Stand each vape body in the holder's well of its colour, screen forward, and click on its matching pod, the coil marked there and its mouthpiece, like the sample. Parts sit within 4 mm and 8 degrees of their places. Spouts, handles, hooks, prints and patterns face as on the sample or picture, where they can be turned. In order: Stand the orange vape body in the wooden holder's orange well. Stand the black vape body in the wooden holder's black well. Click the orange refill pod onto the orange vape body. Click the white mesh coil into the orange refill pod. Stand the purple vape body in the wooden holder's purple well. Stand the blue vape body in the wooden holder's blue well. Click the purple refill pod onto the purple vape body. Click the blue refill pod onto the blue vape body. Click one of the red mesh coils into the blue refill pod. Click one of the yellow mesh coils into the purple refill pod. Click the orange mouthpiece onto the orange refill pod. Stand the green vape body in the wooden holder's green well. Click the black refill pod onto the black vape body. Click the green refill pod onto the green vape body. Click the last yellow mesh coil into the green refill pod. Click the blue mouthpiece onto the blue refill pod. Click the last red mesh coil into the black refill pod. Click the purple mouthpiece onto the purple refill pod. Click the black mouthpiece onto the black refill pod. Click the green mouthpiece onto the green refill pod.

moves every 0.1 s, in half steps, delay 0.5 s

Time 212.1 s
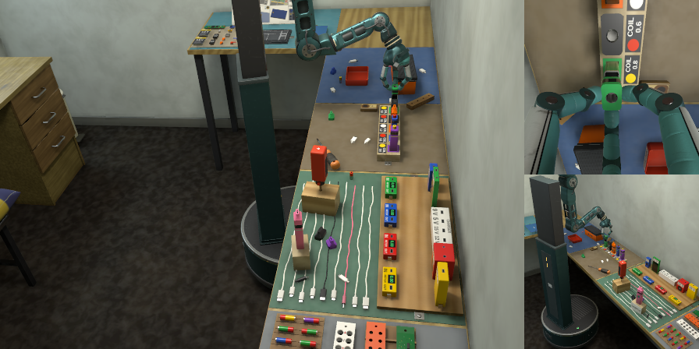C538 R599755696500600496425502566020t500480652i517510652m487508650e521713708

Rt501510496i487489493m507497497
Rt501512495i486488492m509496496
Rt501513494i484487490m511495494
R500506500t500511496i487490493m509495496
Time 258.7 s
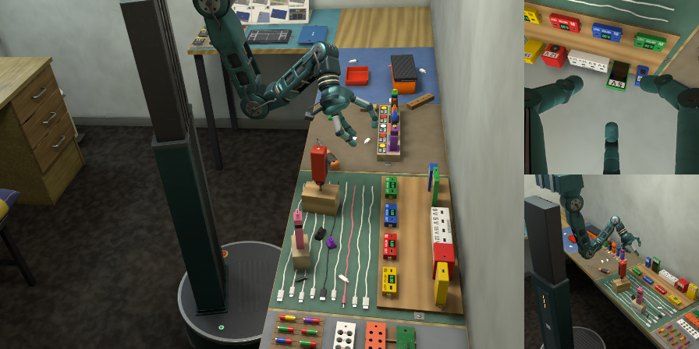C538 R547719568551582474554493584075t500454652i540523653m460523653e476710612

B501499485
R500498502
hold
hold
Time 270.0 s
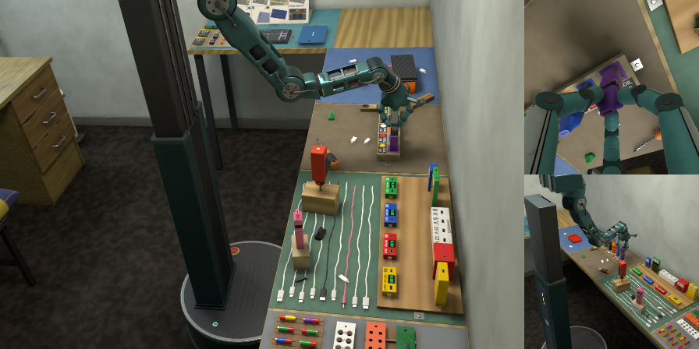C538 R586755631504600505405505469022t500480651i514508649m482511651e502700617

R498504500500500500500t500499500i499500500m501500500
R500504500i501500500m499500500
R502504500t500499500i501500500m499500500
Rt500499500i501501500m499500500
Rt500498500i502501500m499501500
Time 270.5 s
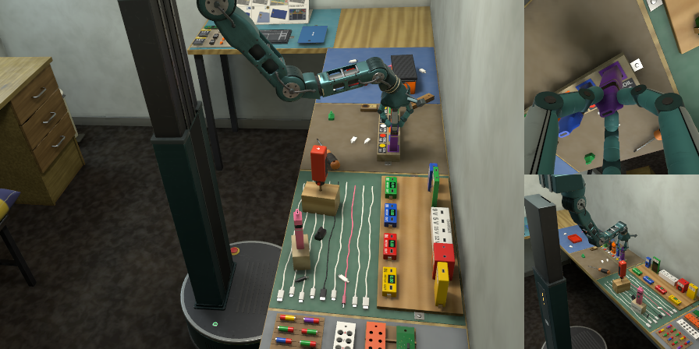C538 R586755631504600505405505469022t500480651i514508649m482511651e502701617

Rt500497500i503502500m498501500
Rt500497500m498501500
Ri501501500
Rt500500499
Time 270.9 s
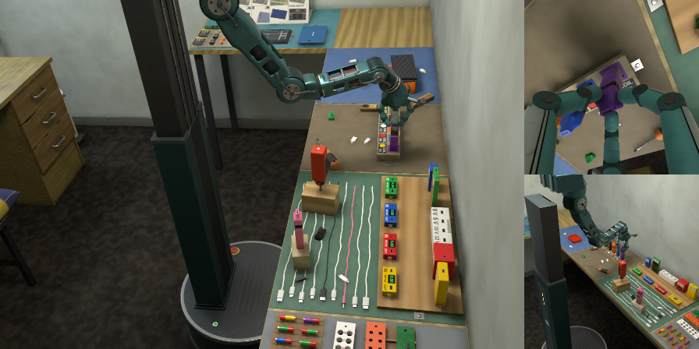C538 R586755631504600505405505469026t500478651i515509649m480512651e501701616

R498494500t500495500i507504501m495503500
R498484498t500488501i513508502m489506501
R497472496t500483502i518510503m485509501
R498458490500498500500t500486501i514508502
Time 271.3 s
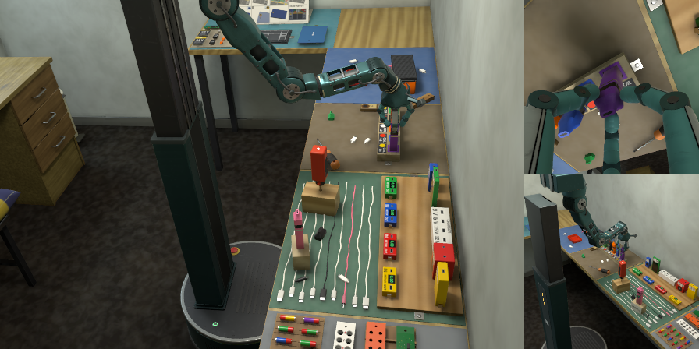C538 R586756631504600505405505469032t500474651i518510649m478513651e502701616

R492458473500494500500i509505501
R485468446500490500500
R472486424500486500500
R463498408498482500500
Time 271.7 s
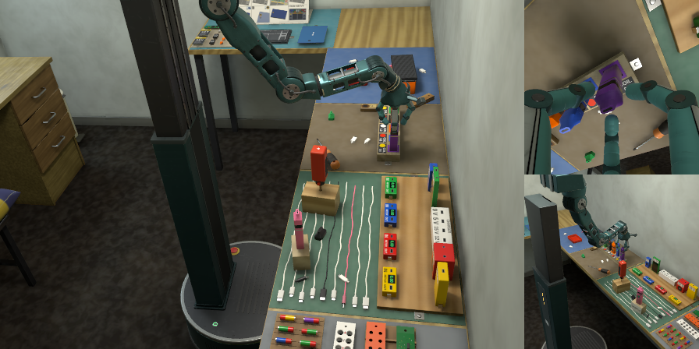C538 R586754630504600504405505469049t500466652i527515651m471517652e501701616

R457508401498480500500i501501500
R453514401500480502500
R452518404500480502500
R450518406498480502500
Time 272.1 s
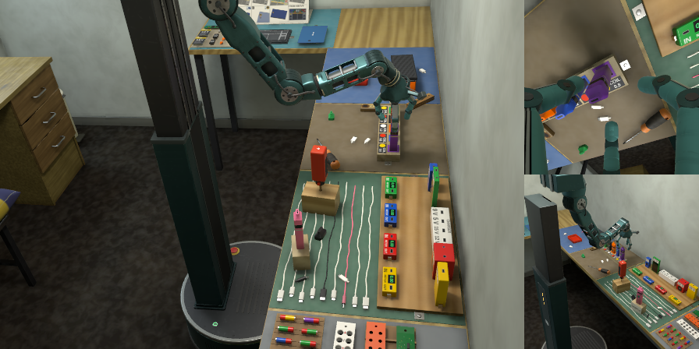C538 R583746620504600505407505463072t500455652i538522652m462522652e499702612

R450518406498480502500
R448520406498480502500
R446522407498480502500
R446522407498478500500
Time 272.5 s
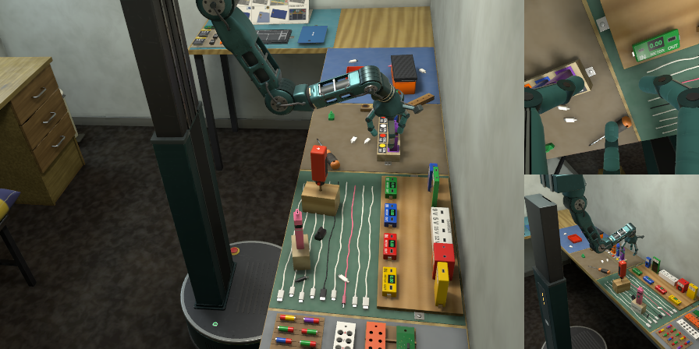C538 R574748602503600505413505452073t500455652i539522652m462522652e495704606

R444522407500478500500
R441524410498480502500
R438522415498482502500
R432522418498482500500
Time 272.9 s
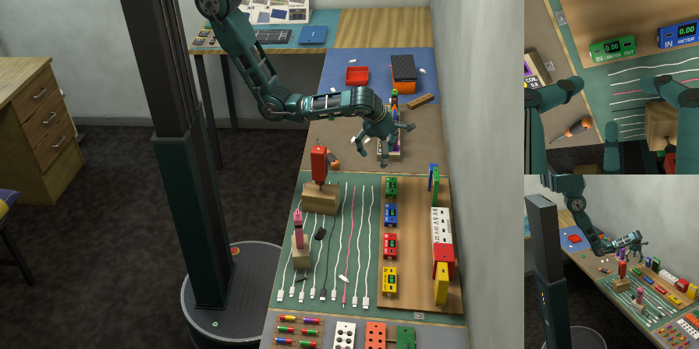C538 R562752580501600504422504438073t500455652i539522652m462522652e490705597

R425524423498482500500
R420524429496482501500
R416526438496482501500
R412532449496482501500
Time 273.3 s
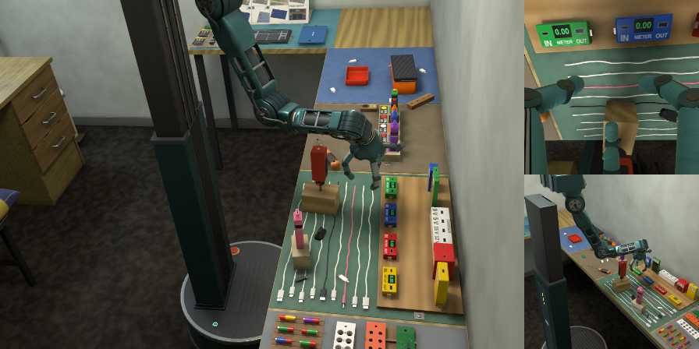C538 R552757564501600504431503428073t500455652i539522652m462522652e488704591

R416538466496484501500
R427540482496484501500
R446536495496488501500
R469528500498492500500
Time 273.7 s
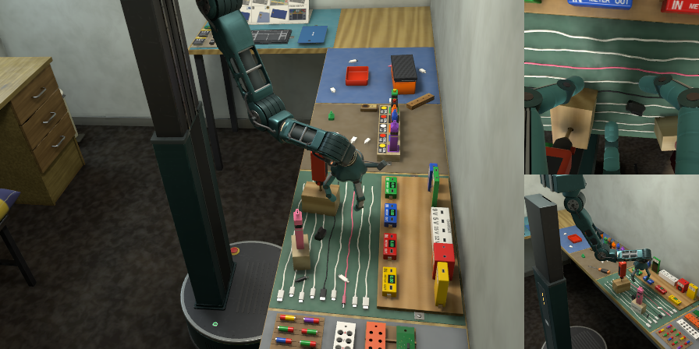C538 R533762546501600503442503419073t500455652i539522652m462522652e482704583

R486520503498496502500
hold
hold
hold
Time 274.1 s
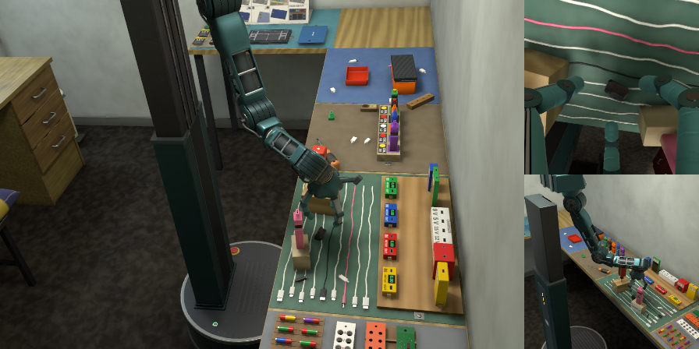C538 R519769542501600501451501413073t500455652i539522652m461522652e477705582

hold
R500514500500502500500t500505500i495497500m505497500
R500530500t500511500i490495500m510495500
R500538500500502500500t500512500i490494500m510494500
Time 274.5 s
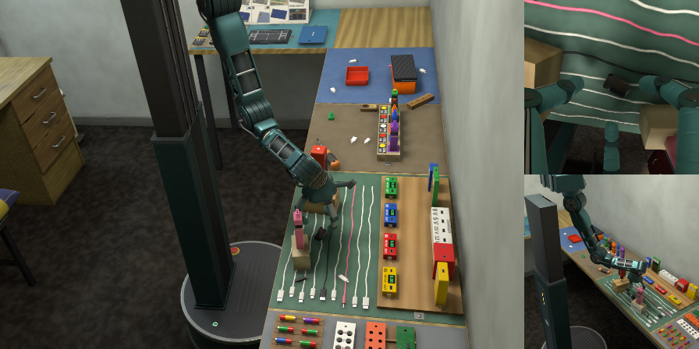C538 R516773542500600500453500412073t500455652i539522652m461522652e475706583

R500538500t500512500i490494500m510494500
R500534500t500512500i490494500m510494500
R500526500t500512500i490494500m510494500
R500516500t500511500i490494500m510494500
R500508500t500503499i496498499m504498499
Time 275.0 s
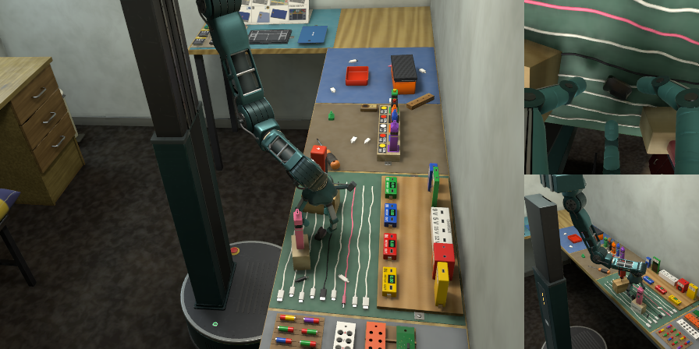C538 R516776542500600500452500412064t500460652i535520652m465520652e476705583

Rt500501500i499500500m501500500
R500502502t500502500i497498499m503498499
Rt500506498i492495497m508496497
Rt500509497i488493495m512493495
